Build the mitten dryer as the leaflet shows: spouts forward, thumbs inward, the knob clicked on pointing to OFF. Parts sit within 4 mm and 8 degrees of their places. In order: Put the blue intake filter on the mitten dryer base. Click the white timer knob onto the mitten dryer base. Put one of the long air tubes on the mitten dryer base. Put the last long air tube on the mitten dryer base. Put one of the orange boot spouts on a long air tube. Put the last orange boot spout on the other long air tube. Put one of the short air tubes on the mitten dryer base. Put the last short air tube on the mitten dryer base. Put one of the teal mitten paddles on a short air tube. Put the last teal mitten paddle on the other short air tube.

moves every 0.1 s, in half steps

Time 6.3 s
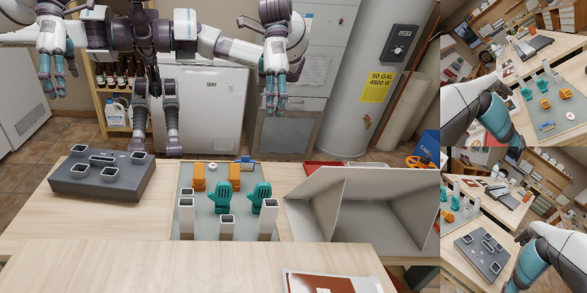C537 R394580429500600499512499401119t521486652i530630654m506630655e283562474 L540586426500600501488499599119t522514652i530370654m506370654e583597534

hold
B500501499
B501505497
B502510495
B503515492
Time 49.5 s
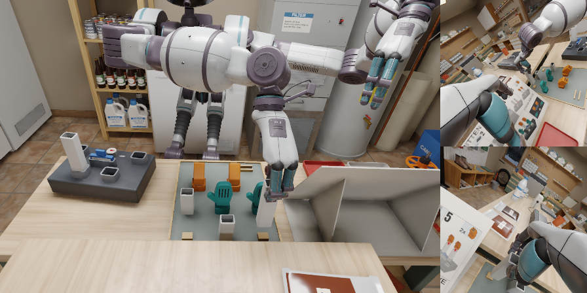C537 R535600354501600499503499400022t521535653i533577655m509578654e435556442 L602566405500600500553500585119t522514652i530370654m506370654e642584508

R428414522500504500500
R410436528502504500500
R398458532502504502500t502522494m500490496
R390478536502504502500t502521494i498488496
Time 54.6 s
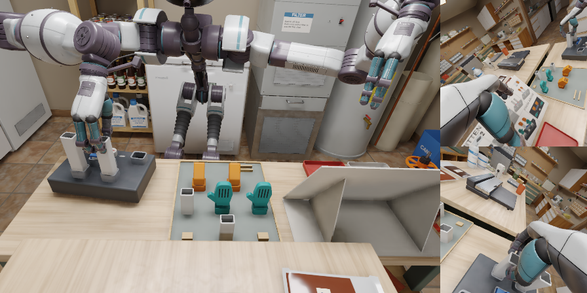C537 R427604391501600500485500401026t522533653i534579655m509580654e335561480 L602566405500600500553500585119t522514652i530370654m506370654e642584508

R500484500t500496500i500505500m500505500
R504468500498502500500t500492500i500510500m500509500
R522454504500514502500t500490500i500512499m500511500
R544448506500528502500t500490500i500512500m500511500
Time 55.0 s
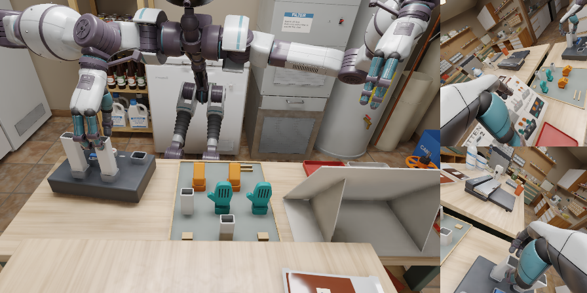C537 R428599391501600499482500402042t521526653i534588655m509589655e336559479 L602566405500600500553500585119t522514652i530370654m506370654e642584507

R574460510500544502500t500490500i500511500m500510500e574448440
R592480512500554500500t500490500i500510500m500510500e598450426
R602498514502560502500t500494500e620450418
R602504514502562502500e634430428
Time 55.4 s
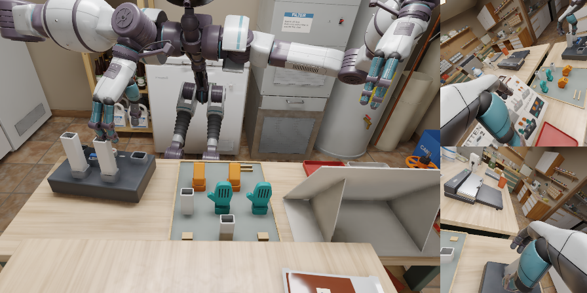C537 R445594393501600500449501414066t521514653i534601655m510601655e354549466 L602566405500600500553500585119t522514652i530370654m506370654e642584507

R602508516500562502500e646406444
R602508516500562502500e648400460
R600514518500562502500e654412468
R598520516500562502500e652444468
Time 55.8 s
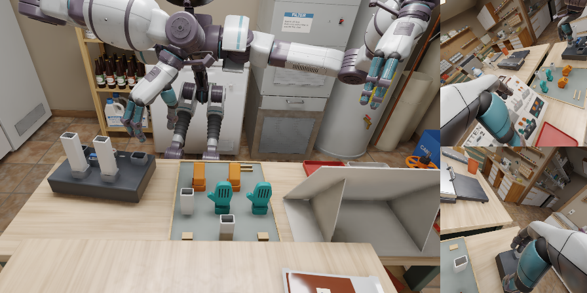C537 R465596397501600500418501443067t521514653i534602655m510602655e383531457 L602566405500600500553500585119t522514652i530370654m506370654e642584507

R596532514500560502500e642484464
R596546512502558500500e640502466
R586566512502554500500e628508474
R574578512500546500500e606528474
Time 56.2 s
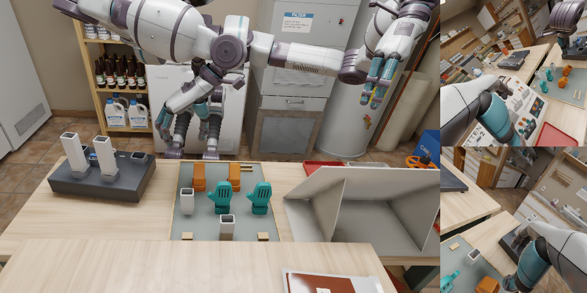C537 R484605400501600500402501481067t521514653i534602655m510602655e411529451 L602566405500600500553500585119t522514652i530370654m506370654e642584507

R550584510500530500500e568546474
R528578504500516500500
R510558502500508500500
R502536500
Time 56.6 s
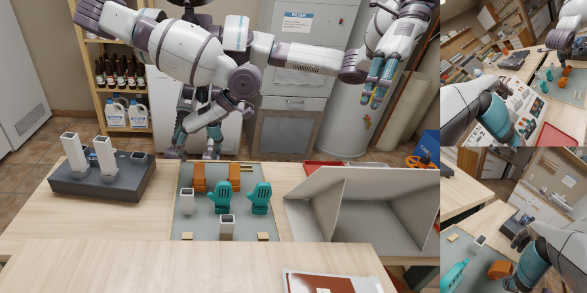C537 R492620401500600500400500497067t521514653i534602655m510602655e421538447 L602566405500600500553500585119t522514652i530370654m506370654e642584507

R500516502
R500506502
hold
R500500498
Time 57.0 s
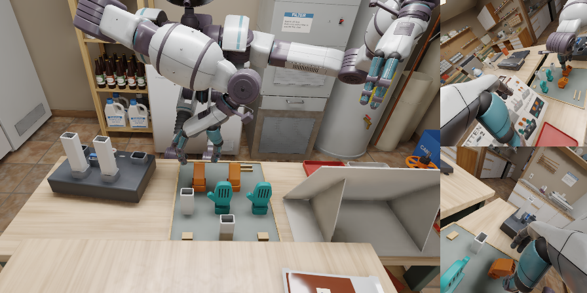C537 R492623401501600500400501497067t521514653i534602655m510602655e421539446 L602566405500600500553500585119t522514652i530370654m506370654e642584508

hold
hold
hold
R500532502t500506500i500496500m500496500
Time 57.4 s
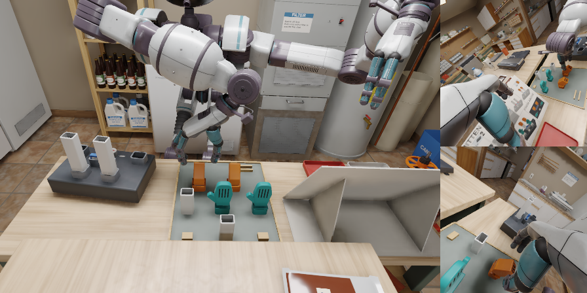C537 R492623401501600500400501497067t521514653i534602655m510602655e421539446 L602566405500600500553500585119t522514652i530370654m506370654e642584508

R502560502498498498500t500509500i500493500m500493500
R502566502t500512500i500490500m500490500
R500544500t500511500i500489500m500489500e494534490
R500522500t500510500i500489500m500489500e498526492
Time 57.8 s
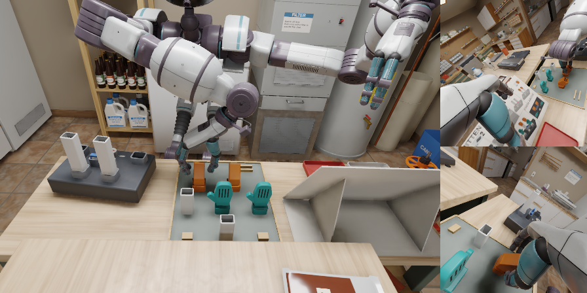C537 R492633401501600500400501496045t521526653i534592655m509592655e421546444 L602566405500600500553500585119t522514652i530370654m506370654e642584507

Rt500509500i500489500m500489500
R500500500t500509500i500495500m500495500
Rt500503500i500495500m500494500
Rt500504499i499497499m499497499
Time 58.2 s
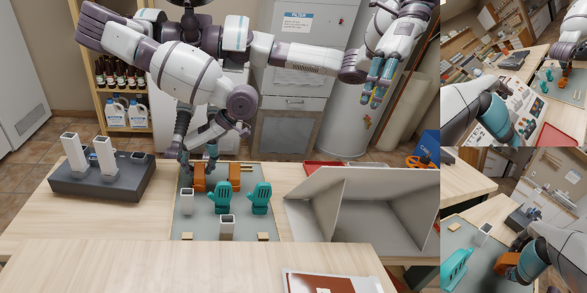C537 R492634401502600499400502496031t521532654i534584655m510584655e421547444 L602566405500600500553500585119t522514652i530370654m506370654e642584507

Rt502517495i498490497m499491496
R500502500t503529491i498486496m499486494
Rt503529490i498486496
R500498500t503531490i498484496m499485495
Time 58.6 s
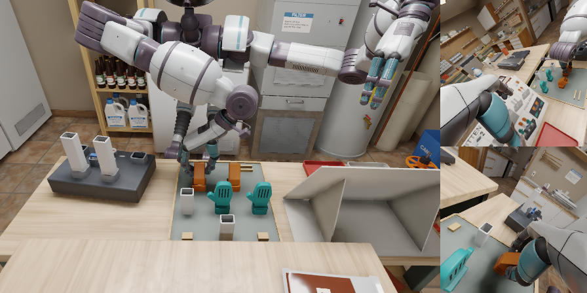C537 R492635401502600499400502496028t522534653i534582654m509582654e421547444 L602566405500600500553500585119t522514652i530370654m506370654e642584507

R500488500t503530490m499485494
R500474500t503529490
R496448502t503528491i499485495m499486494e502444518
R490426506t502526492i499486496m499487495e498424526
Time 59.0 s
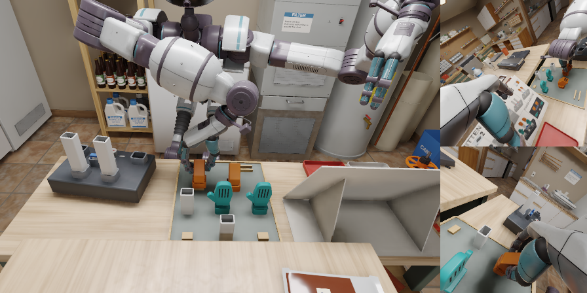C537 R492630401502600500400502496028t521534653i534582655m509582654e421543445 L602566405500600500553500585119t522514652i530370654m506370654e642584507

R478406516500502500500t502524492e480422530
R462406528t502524493i498488497m499488496e460436528
R444410536500504500500t502523494
R434422544502504500500
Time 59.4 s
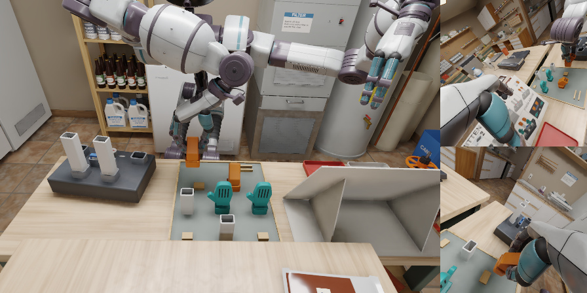C537 R485611406502600499400502498028t521533653i534582655m509582655e413528451 L602566405500600500553500585119t522514652i530370654m506370654e642584508

R424432546502504500500t502522494
R418440546502504502500
R408446542502506502500
R404452536502506502500t502522494i499489497m500490496e410468546
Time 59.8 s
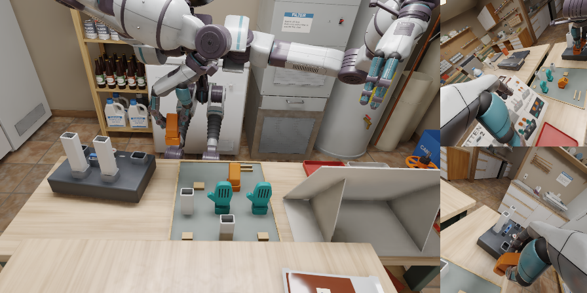C537 R469599415501600499400501501028t521533653i534581655m509581655e396520458 L602566405500600500553500585119t522514652i530370654m506370654e642584508

R398456522502506500500t502521494e410474548
R396458510502506500500e412482548
R394460496502506500500e416492544
R394462484502506502500e424496542
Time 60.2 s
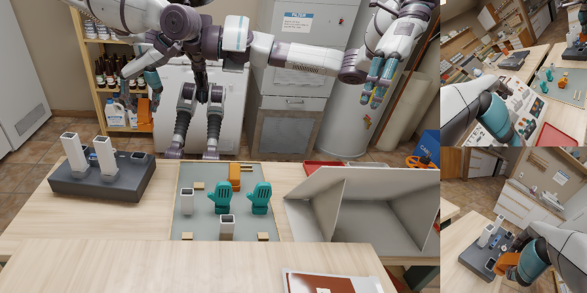C537 R448590418502600499400502504028t521533653i534581655m509581655e377516468 L602566405500600500553500585119t522514652i530370654m506370654e642584507

R396464472502506502500e434500538
R400466462e442504534
R404468454500504502500e450506528
R406474448500504502500e460506524
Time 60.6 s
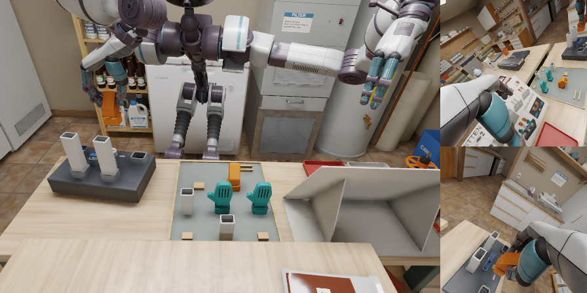C537 R428583411502600500400502508028t521533653i534581655m509581655e365517475 L602566405500600500553500585119t522514652i530370654m506370654e642584507

R408480444500506502500e468508518
R412486442e472512512
R426496450498504502500e478514506
R442508460e484514502
